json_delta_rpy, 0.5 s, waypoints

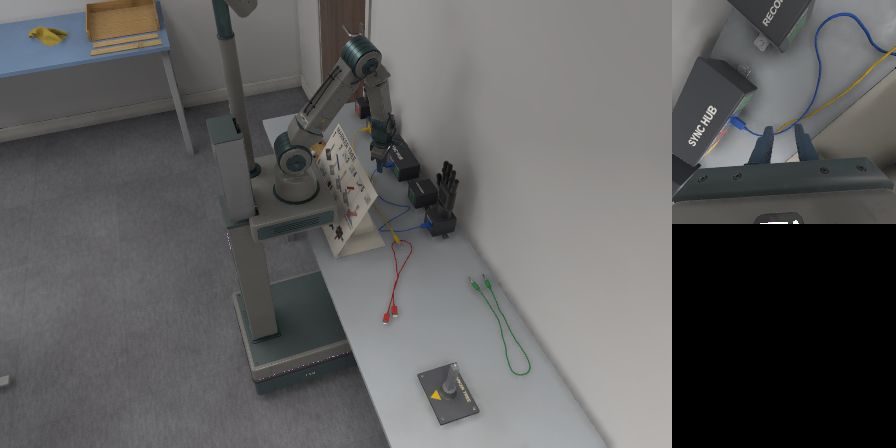R 426 94 114, 6 8 -100, -72 -69 -10, 30. Base. Camera -241 -1377 1465, 21 66 -72, 95 -32 -2

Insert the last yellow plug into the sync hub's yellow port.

{"arm": {"position": {"x": -29.0, "y": -188.1, "z": -9.1}, "rotation": {"roll": -9.3, "pitch": 5.0, "yaw": -34.2}}}
